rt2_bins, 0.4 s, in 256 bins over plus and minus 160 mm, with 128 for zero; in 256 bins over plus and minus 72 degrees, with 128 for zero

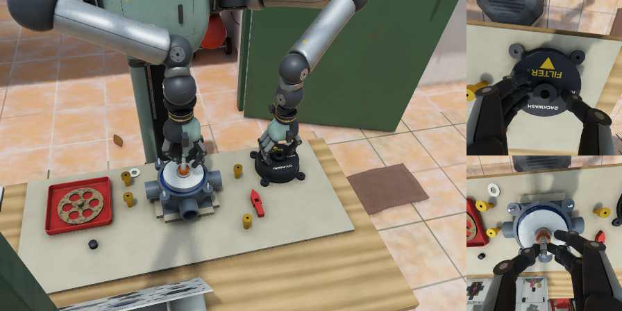R 494 1 171, -1 -1 -100, -1 100 -1, 5, tips 0 -13 145, 23 25 146, 0 10 147, -23 24 147. L 443 302 71, -1 1 -100, -1 100 1, 53, tips 0 36 145, 23 -35 147, 0 -35 146, -23 -36 147. Base. Camera 1189 -75 930, -65 20 -73, 25 97 4

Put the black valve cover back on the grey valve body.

0 128 128 126 128 128 128 255 128 129 128 128 128 128 128 129 129 128 128 128 128 128 128 128 128 128 151 128 126 128 128 130 128 128 130 128 128 129 128 128 128 128
